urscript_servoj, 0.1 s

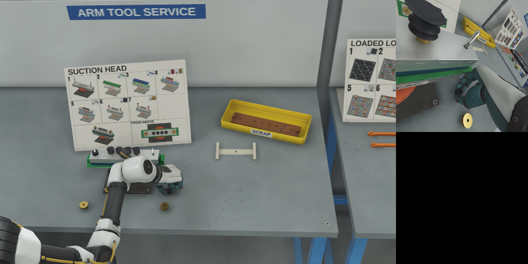R joints 19 25 80 -2 -71 44, 511 -478 17, 0 0 -100, 69 -72 0, 13, tips 15 31 125, 24 60 126, 7 60 126, -10 40 66, -22 39 59. Torso joints 404. Base. Camera -596 -686 1379, 71 6 -70, 4 -100 -5
servoj([0.3246, 0.4310, 1.3910, -0.0272, -1.2439, 0.7684])
rq_move(219)
set_thumb([0.015, 0.031, 0.125])
set_index([0.024, 0.060, 0.126])
set_middle([0.007, 0.060, 0.126])
set_ring([-0.010, 0.040, 0.066])
set_little([-0.022, 0.039, 0.059])
set_torso([0.404])
set_base([0.000, 0.000, 0.0000])

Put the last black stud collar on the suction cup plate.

servoj([0.3247, 0.4306, 1.3895, -0.0271, -1.2430, 0.7684])
rq_move(255)
set_thumb([0.016, 0.040, 0.121])
set_index([0.023, 0.054, 0.124])
set_middle([0.006, 0.057, 0.123])
set_ring([-0.010, 0.040, 0.064])
set_little([-0.021, 0.039, 0.057])
